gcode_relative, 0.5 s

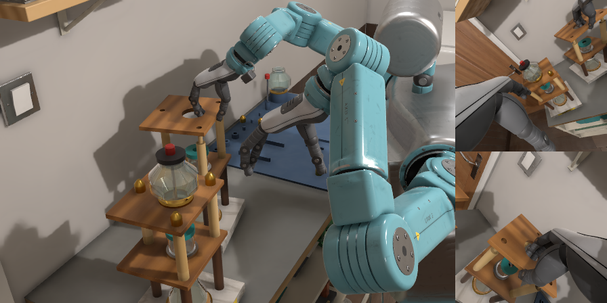R 539 -67 328, 9 -5 -99, 98 -16 10, 25, tips 15 26 125, 24 66 126, 7 67 126. L 341 269 401, 0 0 -100, -100 0 0, 96, tips 15 12 123, 21 -106 124, 4 -106 125. Base. Camera 280 1045 878, 17 -85 -50, -98 -17 -6

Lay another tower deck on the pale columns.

T1 G91 G1 X0.6 Y-0.1 Z-5.5 A0.0 B0.0 C0.0 S10.6
